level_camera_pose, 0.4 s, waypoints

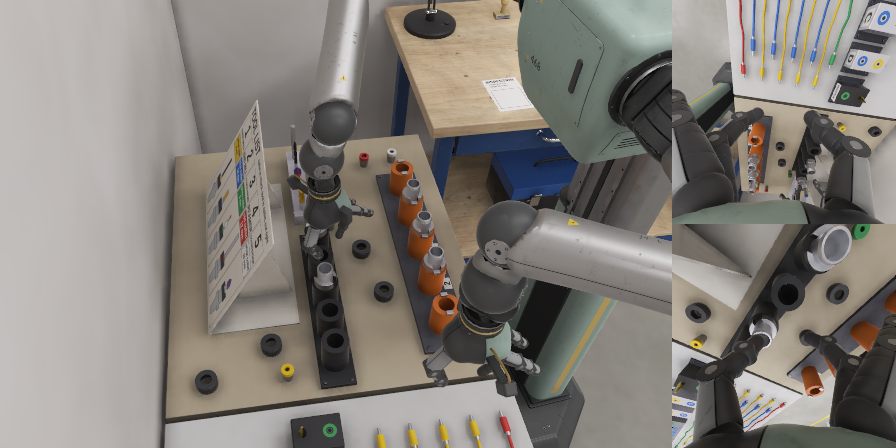R -7 928 786, 5 100 4, 63 -6 77, 46, tips 0 -33 145, 23 103 129, 0 31 146, -23 102 129. L 194 822 443, 1 100 2, -97 1 -23, 46, tips 0 33 145, 23 -102 129, 0 -31 146, -23 -102 129. Base. Camera 1951, 1 74 67, 100 -1 0
R498732446505600504563494577046t500500500i500500500m500500500r500500500 L549706361501600502403501477046t500500500i500500500m500500500r500500500 B500500500

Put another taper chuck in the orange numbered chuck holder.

R498734438505600505559493581046t500499500m500500501 L548704355501600501403501476046
